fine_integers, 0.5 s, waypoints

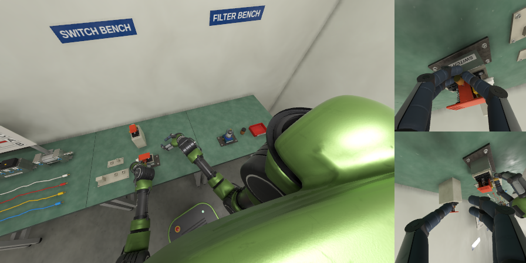R 580 -76 980, 54 61 -58, -74 67 1, 30, tips 0 -24 145, 12 23 147, -12 23 147. L 550 105 878, 43 -15 -89, 66 73 20, 5, tips 0 12 145, 12 -5 144, -12 -16 147. Base. Camera 95 -37 1732, 50 -29 -82, -51 -86 0
57988,-7612,98050,-9009,20376,4745,2956,0,-2363,14544,1151,2301,14680,-1151,2304,14680,55036,10471,87821,10143,24669,372,499,0,1180,14487,1151,-461,14361,-1152,-1598,14716,0,0,0

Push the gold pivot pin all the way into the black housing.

57975,-7605,98061,-9010,20373,4741,3011,0,-2375,14549,1152,2288,14686,-1152,2329,14703,53658,11877,88244,10146,24667,371,1684,0,1771,14510,1152,-1601,14600,-1151,-1690,14641,-6,-15,-1
